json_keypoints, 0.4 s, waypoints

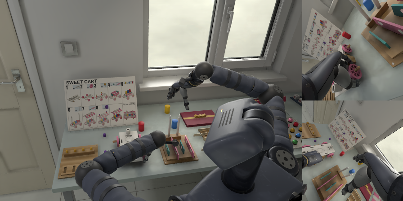R 540 -180 312, 0 0 -100, 99 17 0, 96, tips 15 -12 123, 21 106 124, 4 106 125, -13 107 122, -28 104 102. L 551 -5 42, 9 26 -96, -95 32 0, 37, tips 15 -11 124, 14 -80 126, 6 -45 63, -10 -43 56, -22 -41 51. Base. Camera -158 381 868, 73 -43 -53, -50 -87 2
{"right": {"points": [540.0, -180.1, 431.7, 483.2, -189.7, 311.6, 597.5, -170.1, 311.9], "thumb": [15.0, -12.0, 123.1], "index": [21.1, 105.6, 124.2], "middle": [4.0, 106.3, 125.3], "ring": [-12.5, 106.7, 121.6], "little": [-28.1, 104.4, 102.2]}, "left": {"points": [540.7, -36.2, 157.1, 524.6, 4.2, 41.7, 578.3, -13.8, 41.8], "thumb": [14.8, -10.9, 124.3], "index": [14.4, -80.3, 125.5], "middle": [6.2, -44.9, 63.1], "ring": [-9.9, -43.3, 55.6], "little": [-21.8, -41.5, 51.0]}, "base": [0.0, 0.0, 0.000]}

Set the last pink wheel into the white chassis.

{"right": {"points": [540.1, -180.2, 431.7, 483.3, -189.8, 311.6, 597.6, -170.2, 311.9], "thumb": [14.9, -12.0, 123.1]}, "left": {"points": [540.4, -37.2, 160.3, 519.8, 4.8, 44.9, 582.7, -16.5, 45.0], "thumb": [14.8, -5.2, 124.3], "index": [14.4, -88.4, 125.5], "middle": [6.2, -43.4, 69.1], "ring": [-9.9, -41.3, 59.6], "little": [-21.8, -41.0, 54.0]}}
